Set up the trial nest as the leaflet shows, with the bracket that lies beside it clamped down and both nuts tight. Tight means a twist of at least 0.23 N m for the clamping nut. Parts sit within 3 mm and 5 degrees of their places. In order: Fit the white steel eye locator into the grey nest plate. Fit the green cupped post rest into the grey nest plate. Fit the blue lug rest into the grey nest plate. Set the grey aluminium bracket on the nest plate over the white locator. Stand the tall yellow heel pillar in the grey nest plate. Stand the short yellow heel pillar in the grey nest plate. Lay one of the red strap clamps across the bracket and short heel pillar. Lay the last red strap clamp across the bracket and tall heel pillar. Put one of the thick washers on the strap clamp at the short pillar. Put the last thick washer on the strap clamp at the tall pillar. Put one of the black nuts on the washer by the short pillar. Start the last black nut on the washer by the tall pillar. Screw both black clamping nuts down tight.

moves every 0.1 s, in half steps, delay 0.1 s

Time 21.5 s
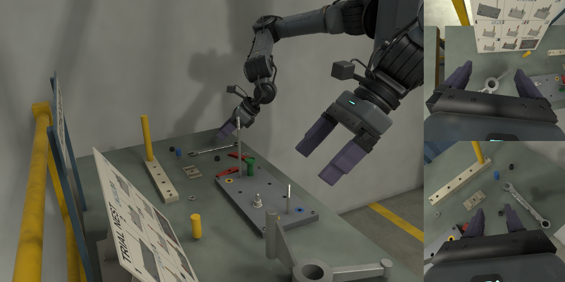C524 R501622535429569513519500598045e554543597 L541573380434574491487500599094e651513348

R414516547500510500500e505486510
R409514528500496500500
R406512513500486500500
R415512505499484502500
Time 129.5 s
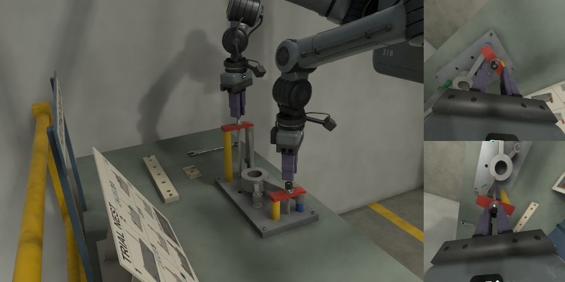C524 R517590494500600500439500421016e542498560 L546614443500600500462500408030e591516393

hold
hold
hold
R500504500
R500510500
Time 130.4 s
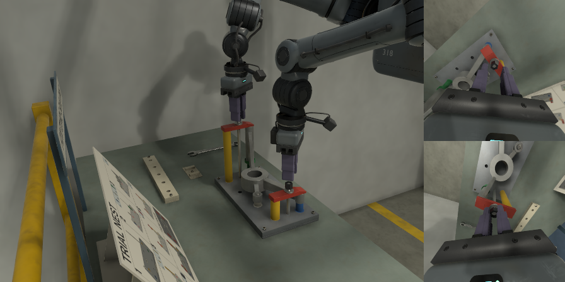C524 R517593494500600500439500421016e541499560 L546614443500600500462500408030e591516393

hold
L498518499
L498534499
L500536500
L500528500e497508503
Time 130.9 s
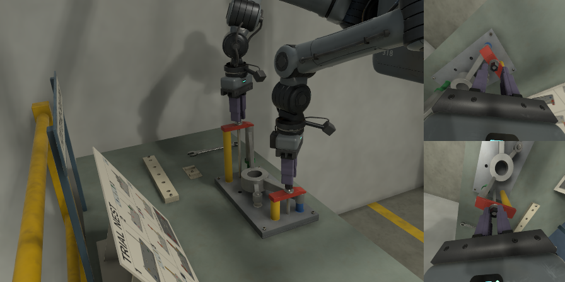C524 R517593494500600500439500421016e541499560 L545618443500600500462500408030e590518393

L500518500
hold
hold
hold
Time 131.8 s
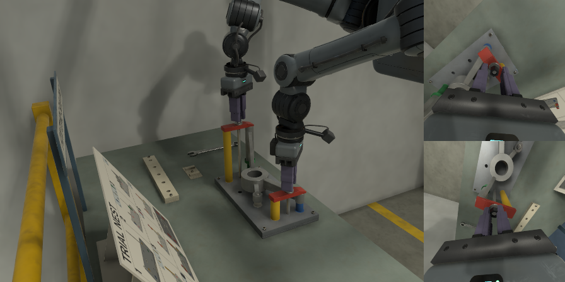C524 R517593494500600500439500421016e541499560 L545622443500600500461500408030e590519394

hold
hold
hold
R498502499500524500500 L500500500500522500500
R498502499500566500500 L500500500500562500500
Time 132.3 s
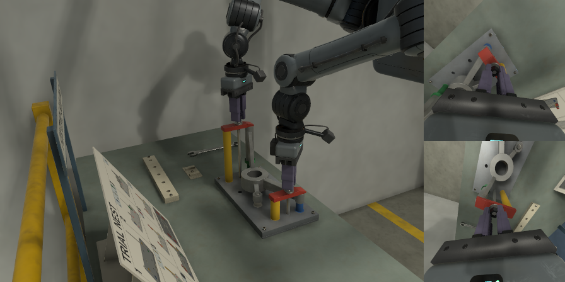C524 R517593494500600500439500421016e541499560 L545622443500600500461500408016e590519394

R498502499500594500500 L500500500500588500500
R500502500500602500500 L500500500500596500500e497474516
R500502500500604500500e501498498 L500500500500598500500
R498502499500606500500 L500500500500598500500
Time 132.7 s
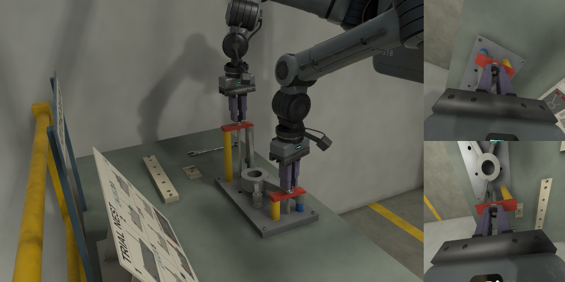C524 R517593494500600500404500471016e540502561 L545622443500600500416500445016e589515396

R498502499500606500500e498506499 L500500500500598500500e498470518
R498502499500604500500e501496498 L500500500500596500500
R498502499500602500500e501494496 L500500500500596500500
R498502499500604500500 L500500500500598500500e500490508
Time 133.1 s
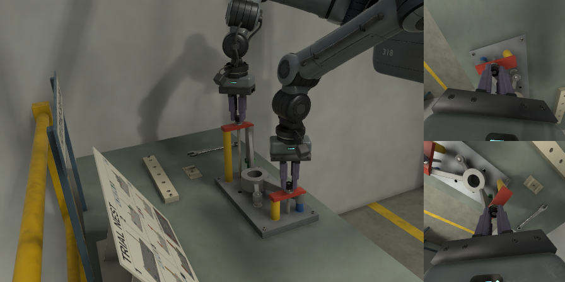C524 R517593494500600500413500549016e541502561 L545622443500600500401500517016e589509400

R498502499500604500500e498506499 L500500500500598500500e501506496
R498502499500604500500e501496496 L500500500500598500500
R498502499500604500500 L498500499500598500500e501502498
R498502499500604500500e498504499 L498500499500598500500e500508494
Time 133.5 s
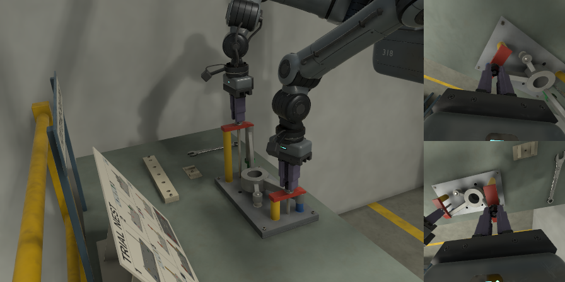C524 R517593494500600500473500596016e541502561 L545622443500600500440500580016e589507402

R498502499500604500500e501496498 L498500499500596500500e501502498
R498502499500604500500 L498500499500598500500e501500496
R498502499500604500500e497510501 L500500500500598500500e500498500
R498502499500604500500e501498498 L498500499500598500500e501500498
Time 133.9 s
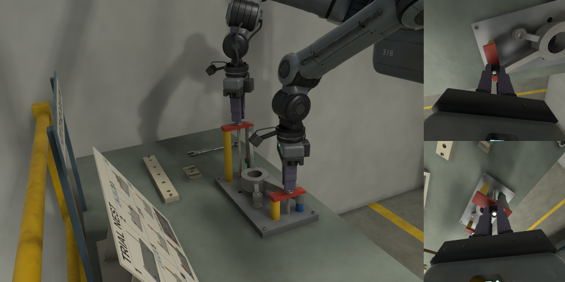C524 R517594494500600500550500587016e540502561 L545622443500600500511500599016e589508401

R498502499500604500500e501496498 L498500499500596500500e501502498
R498502499500604500500 L500500500500598500500e500500500
R498502499500604500500e500498500 L500500500500598500500e501502498
R498502499500604500500 L500500500500598500500
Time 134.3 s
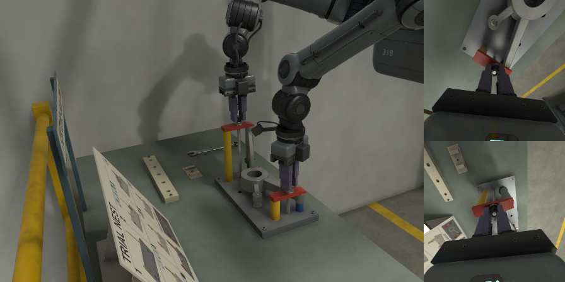C524 R517594494500600500597500525016e540502561 L545622443500600500576500565016e589508401

R498502499500602500500e497506501 L500500500500598500500e500500500
R498502499500604500500e502494501 L500500500500598500500
R498502499500604500500e503494499 L500500500500598500500e500500500
R498502499500604500500 L500500500500596500500
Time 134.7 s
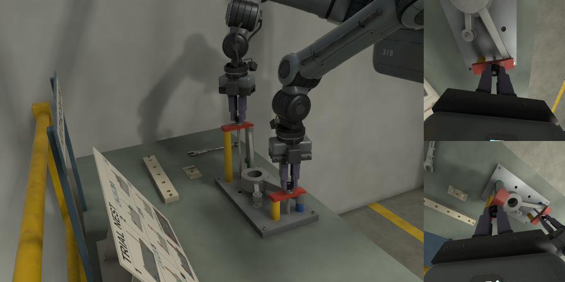C524 R517594494500600500585500448016e540502560 L545622443500600500600500495016e589507402

R500502500500604500500 L500500500500596500500
R498502499500604500500e495516503 L500500500500598500500
R498502499500580500500 L500500500500576500500
R498502499500538500500 L500500500500536500500
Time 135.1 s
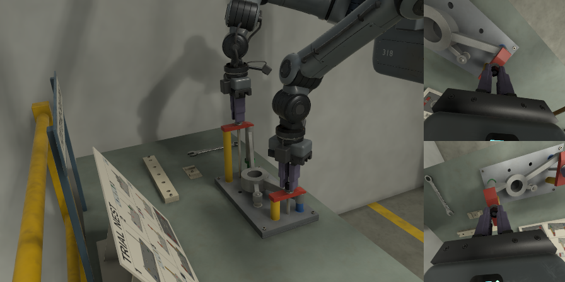C524 R517594494500600500523500403016e540504561 L545622443500600500570500429016e589504405

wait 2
R500502500500498500511 L500500500500500500511
hold
R498502499500500500500
hold
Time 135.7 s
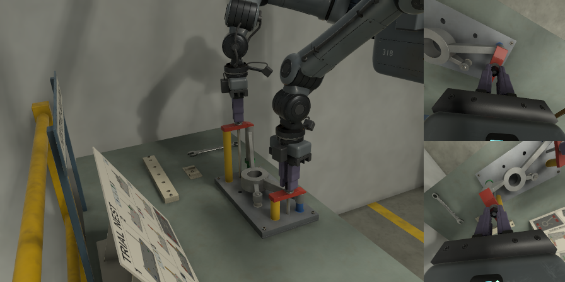C524 R517594494500600500506500400016e540505561 L545622443500600500558500418016e589502406

hold
hold
R500500500500492500500 L500500500500492500500
R502500501500454500500 L500500500500454500500
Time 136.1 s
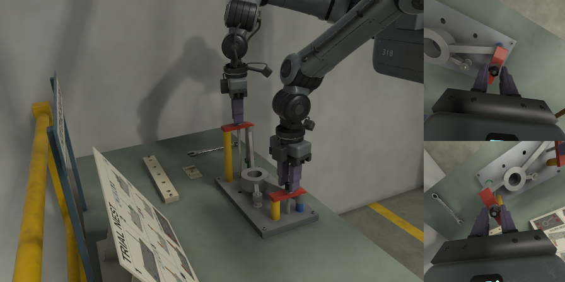C524 R517594494500600500506500400027e539505561 L545622443500600500558500418027e589503406

R502500501500414500500e504484499 L500500500500416500500
R500500500500398500500 L500500500500400500500
R500500500500396500500e506482495 L500500500500396500500
R500500500500396500500 L500500500500396500500
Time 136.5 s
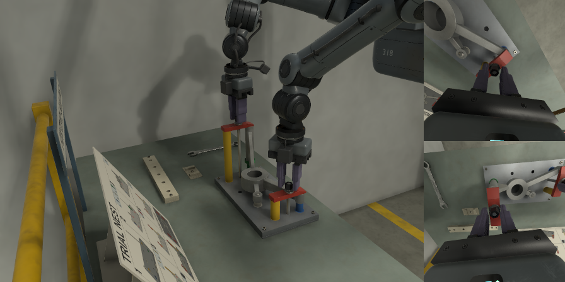C524 R517594494500600500557500418027e540503561 L545622443500600500591500460027e589507402

R500500500500396500500 L500502500500394500500
R500500500500396500500e506480494 L500502500500396500500
R499500502500396500500 L498500499500396500500
R500500500500396500500 L500500500500396500500
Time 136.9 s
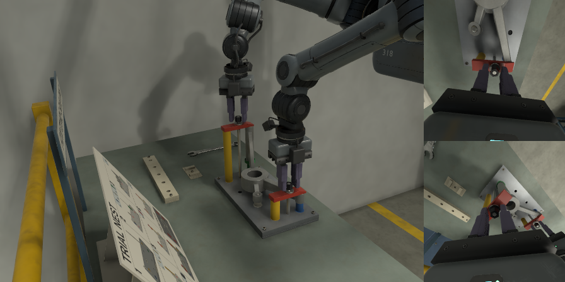C524 R517594494500600500599500483027e541499560 L545622443500600500592500538027e589514397

R500500500500394500500e506480494 L500500500500396500500
R500500500500394500500e503492499 L500500500500396500500
R500498500500396500500 L500500500500396500500
R500500500500396500500 L500502500500396500500
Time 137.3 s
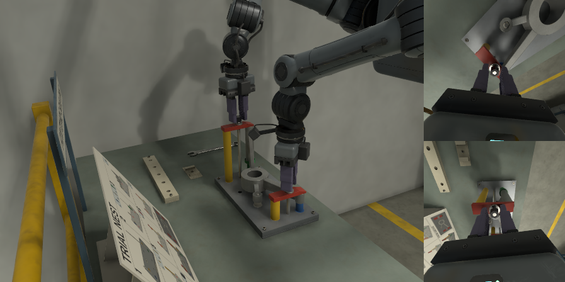C524 R517594494500600500580500560027e542496558 L545622443500600500537500593027e590521393

R501500498500396500500e499502502 L500502500500396500500e501516496
R500500500500396500500 L500500500500396500500e499498502
R499500502500396500500e500498500 L500498500500396500500e501498503
R500500500500396500500e499504504 L500500500500394500500e499498502
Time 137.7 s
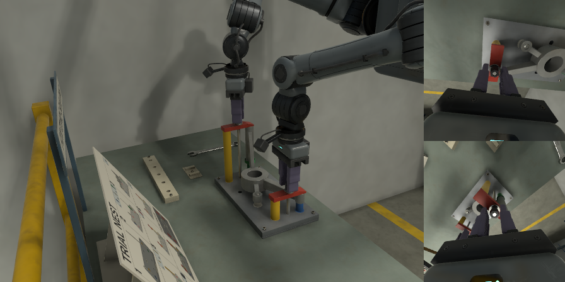C524 R517594494500600500513500599027e542496558 L545622443500600500458500591027e590524392

R500502500500396500500 L500502500500394500500e499502504
R500500500500394500500e499504502 L499500502500396500500e497498501
R500500500500394500500 L500500500500396500500e499504502
R500500500500396500500 L500500500500396500500e499498502
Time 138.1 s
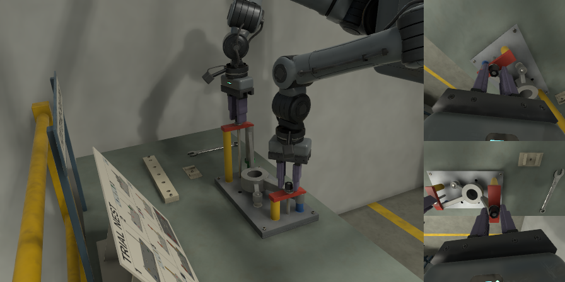C524 R517594494500600500437500578027e542496558 L545622443500600500405500533027e590524392

R500498500498396499500e499504502 L500500500500396500500e498500499
R500500500498396499500 L500498500500396500500e499496502
R500502500500396500500e497506501 L502500501503396499500e501500498
R501500498500396500500e496506499 L500500500502396501500e500500500
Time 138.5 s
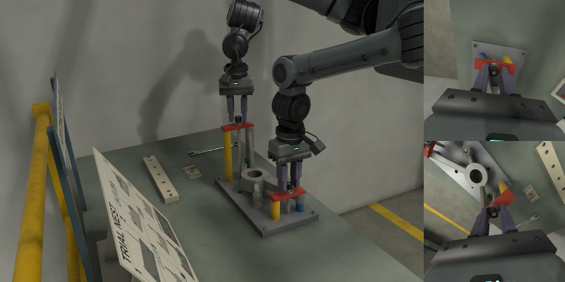C524 R517594495500600500400500508027e543496559 L545622443500600499411500454027e590524392

R500500500500404500500 L501502498500402500500
R499498502500440500500 L499500502500440500500
R500500500500480500500 L500500500500480500500
hold
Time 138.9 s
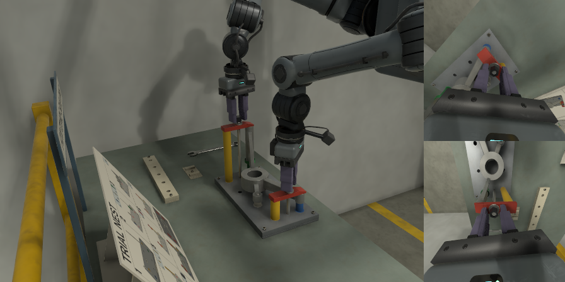C524 R517594495500600500416500446027e542495558 L545622443500600500457500410027e590526392

R500500500500500500473 L500500500500500500473
hold
hold
hold
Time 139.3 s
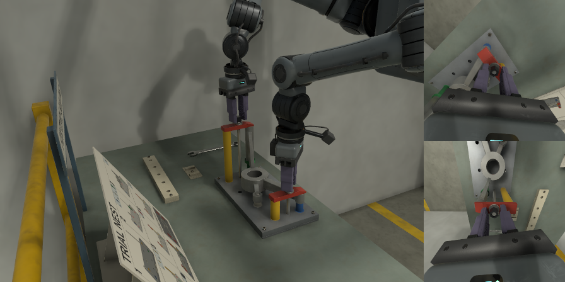C524 R517594494500600500417500445027e543495558 L545622443500600500459500409022e590526392

hold
hold
R500500500500508500500 L501500498500508500500
R500500500500544500500 L500500500500546500500e499482504
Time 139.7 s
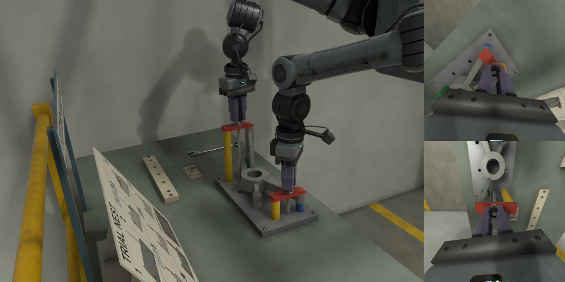C524 R517594494500600500416500445016e543495558 L545622443500600500458500409016e590526392

R500500500500580500500 L500500500500584500500
R500500500500596500500 L500500500500600500500
R498500499500600500500 L501500498500604500500e498468512
R498500499500600500500 L501500498500604500500
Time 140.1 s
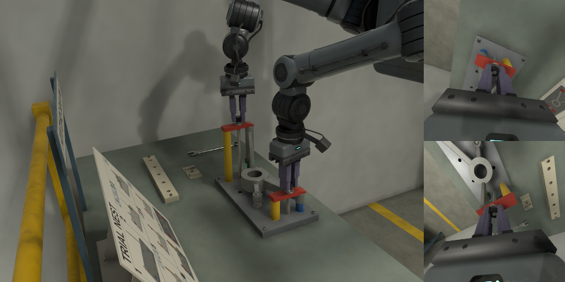C524 R517594495500600500400500503016e542498560 L545622443500600500413500451016e590522393

R498500499500602500500e495514503 L501500498498604499500
R498500499500602500500 L500500500498604499500
R498502499500600500500 L498500499500604500500
R498502499500600500500e501498496 L498500499499604502500e498468518
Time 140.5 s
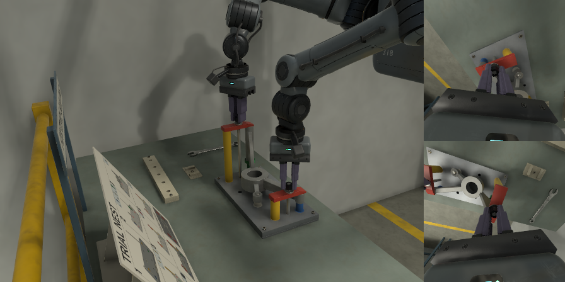C524 R518594494500600500431500572016e540502561 L545622443501600500404500529016e589515396

R498500499500600500500 L498500499499604502500
R498502499500600500500e498504499 L498500499499604502500
R498502499501602498500e501492496 L498500499499604502500e499484510
R498500499500600500500 L498500499500604500500e500500500
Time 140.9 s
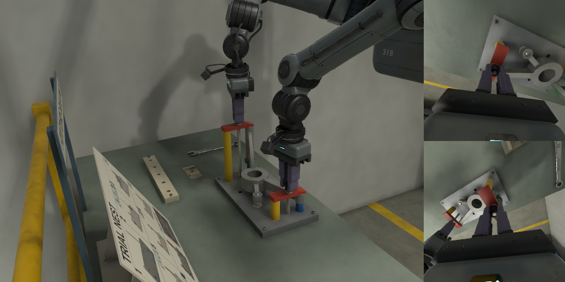C524 R518594494500600500500500600016e540503561 L546622443501600500455500589016e589508401

R497500501500600500500 L498500499500604500500e500500500
R497500501500602500500e501500498 L498500499499604502500e501502498
R497500501500600500500e503490497 L498500499499604502500e500498500
R497500501500600500500 L498500499502604501500e500500500
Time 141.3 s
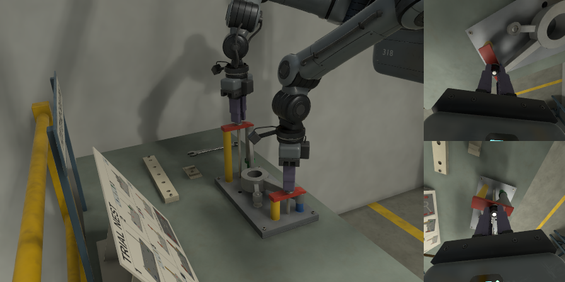C524 R518594494500600500570500571016e540502561 L546622443500600500532500595016e589508401

R497500501500602500500e498506499 L498500499500604500500e501500498
R497500501500600500500e501496496 L498500499500604500500e499496502
R497500501500600500500 L498500499500604500500e500500500
R499500502501602498500e500504500 L499500502500604500500e499504496
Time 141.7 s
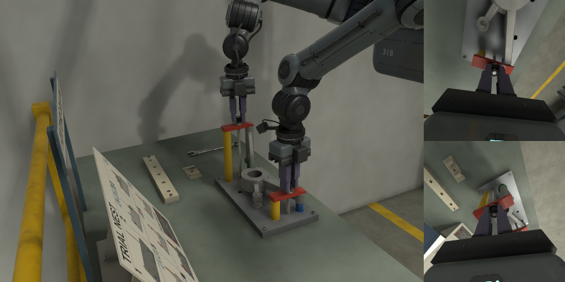C524 R517594494500600500600500502016e540502561 L545622443501600500591500542016e589508401

R499500502501600498500e501494496 L499500502502604501500e501500498
R499500502500600500500 L499500502502604501500e501500498
R499500502500600500500 L499500502500604500500
R499500502501600498500e497512503 L499500502500604500500
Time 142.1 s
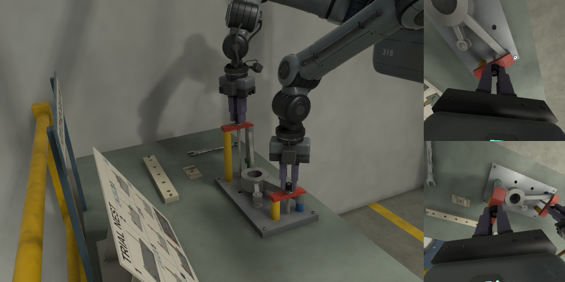C524 R517594494500600500572500431016e540502561 L545622443500600500594500465016e589508401

R499500502501594498500 L500500500500596500500
R500500500500558500500 L500500500500560500500
hold
R500500500500502500500
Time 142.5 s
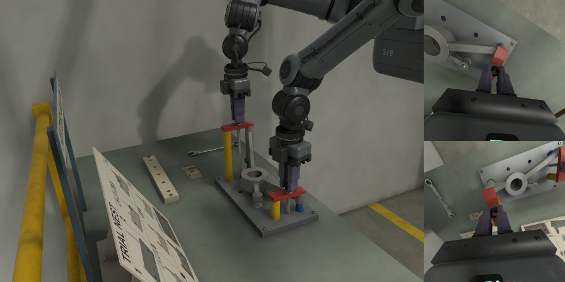C524 R517594494500600500526500403016e540505562 L545622443500600500560500420016e589503405

L500500500500500500500
R500500500500500500511 L500500500500500500511
hold
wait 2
R500500500500492500500 L500500500500492500500
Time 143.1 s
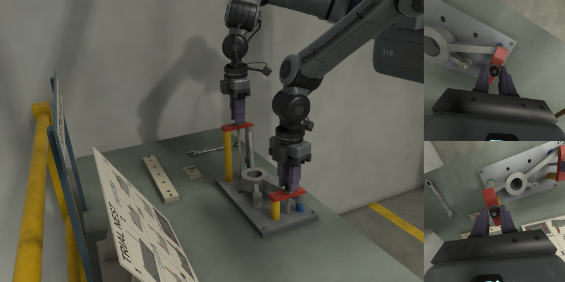C524 R517594494500600500526500403027e540505562 L545622443500600500560500420027e589503405

R500500500500456500500 L500500500500456500500
R500500500500416500500e504484495 L500500500500416500500
R500500500500398500500 L500500500500398500500
R500500500500396500500 L500500500500396500500
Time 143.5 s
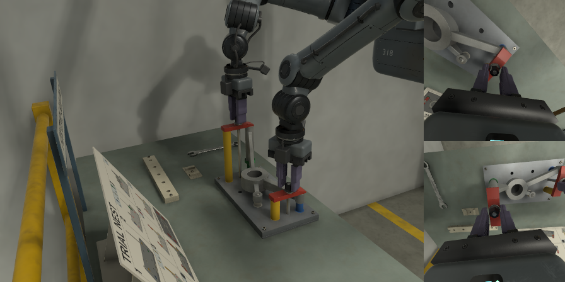C524 R517594494500600500556500417027e540504561 L545622443500600500583500444027e589506403

R500500500500396500500e506480494 L500500500500396500500
R500500500500396500500 L498500499500396500500
R500500500500396500500 L500500500500396500500
R500500500500396500500e506482494 L500502500500396500500
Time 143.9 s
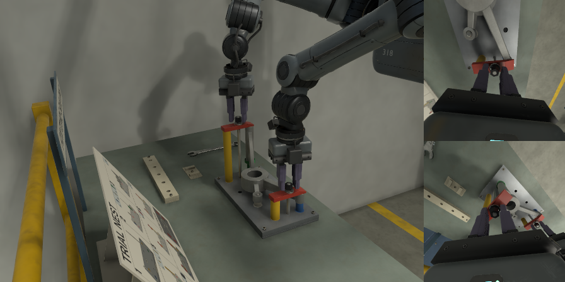C524 R517594494500600500599500483027e541500560 L545622443500600500598500521027e589513398

R500500500500396500500 L500502500500396500500
R500500500500394500500 L500500500500396500500
R500500500500394500500e500498500 L500500500500396500500
R500500500500396500500 L500500500500396500500
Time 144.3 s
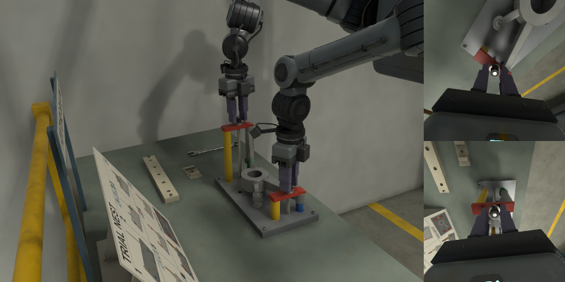C524 R517594494501600500580499560027e542496558 L545622443500600500553500585027e590520394

R500500500500396500500e500500500 L500500500500396500500
R500500500498396499500 L500500500500396500500e501504498
R500500500498396499500 L499500502500396500500
R500498500499396502500e499506504 L499500502500396500500e499496504
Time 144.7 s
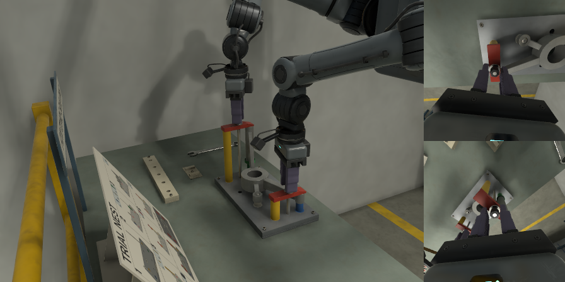C524 R517594494501600500513500599027e542496558 L545622443500600500475500597027e590525392

R500500500499396502500 L500502500500394500500
R500502500500396500500 L500498500500396500500e499496502
R500500500500394500500e498502499 L500500500500396500500e499496502
R500500500500396500500 L500500500500396500500e499494504
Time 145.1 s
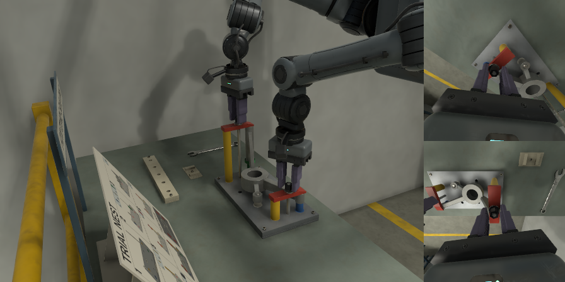C524 R517594494500600500437500578027e543495558 L545622443500600500413500549027e590525392

R501500503500396500500e499504502 L502502501501394498500
R500498500500396500500 L500498500500396500500e499498502
R500500500500396500500e501498498 L500500500500396500500e500498500
R500500500500396500500e497508503 L500500500500396500500e499496502
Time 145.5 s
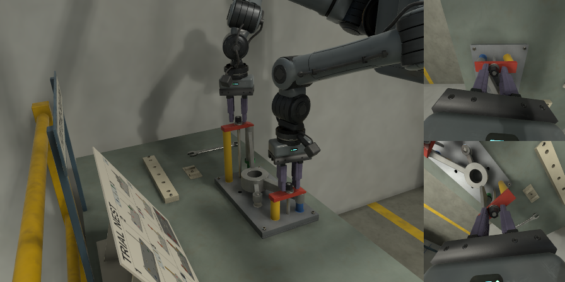C524 R517594494500600500400500509027e542496558 L545622443500600500404500471027e590525392

R500502500500396500500 L500502500500396500500e500506500
R500500500500402500500 L499498502500404500500e500504500
R500498500500440500500 L500500500502440501500
R500500500500480500500 L498500499500480500500
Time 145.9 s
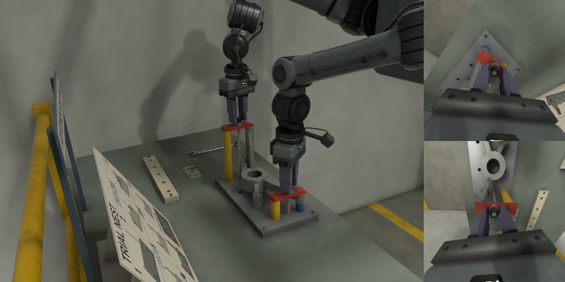C524 R517594494500600500423500436027e543495558 L545622443500600500452500412027e590525392

hold
R500500500500500500473 L500500500500500500473
hold
hold
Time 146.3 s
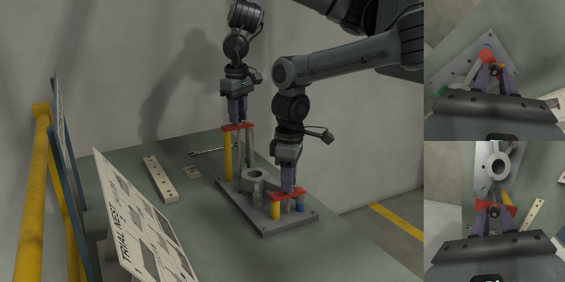C524 R517594494500600500430500429027e543495558 L545622443500600500461500408027e590526392

hold
hold
hold
R498500499500508500500 L501500498500508500500
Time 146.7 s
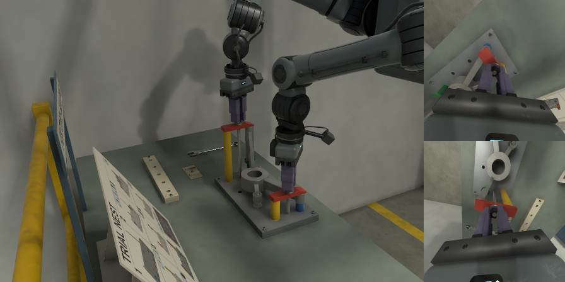C524 R517594494500600500430500429016e543495558 L545622443500600500461500408016e590526392

R498500499500546500500 L501500498500544500500
R498500499500584500500 L500500500500584500500e497472510
R498500499500602500500 L500500500500602500500
R498500499500604500500 L500500500500606500500
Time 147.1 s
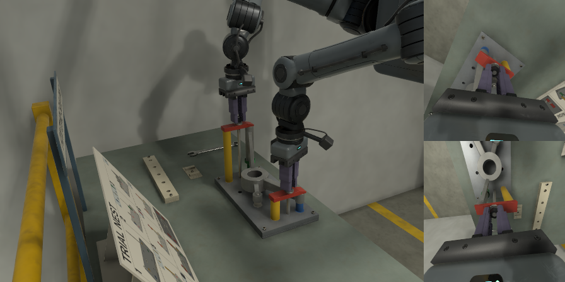C524 R517594494500600500406500466016e542497558 L545622443500600500425500433016e590523393

R500500500500604500500 L501500498500604500500e498470512
R498500499500606500500 L501500498500604500500
R498500499500606500500 L501500498500604500500
R498500499500606500500 L498500499499604502500e498468518
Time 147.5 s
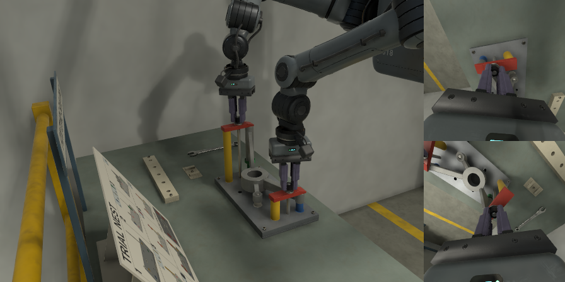C524 R517594494500600500410500545016e541501560 L545622443500600500400500508016e589516396

R498500499500604500500e502496501 L498500499499604502500
R498500499500604500500 L498500499500604500500
R498500499500604500500e500504500 L498500499499604502500e498482512
R498500499500604500500e503492499 L498500499499604502500
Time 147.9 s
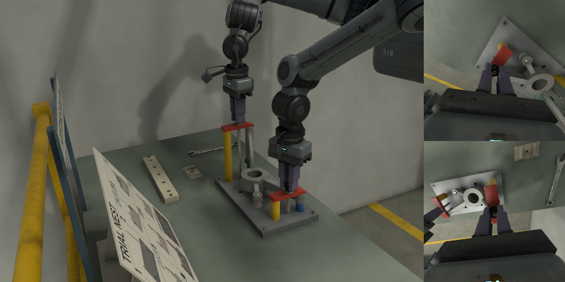C524 R517595494500600500470500595016e540503561 L546623443501600500436500577016e589510400

R498500499500604500500 L498500499500604500500e499498502
R498500499500604500500e497506501 L498500499500604500500e501504496
R498500499500604500500e503494499 L498500499500604500500e501500498
R498500499500606500500 L498500499502606501500e501500498
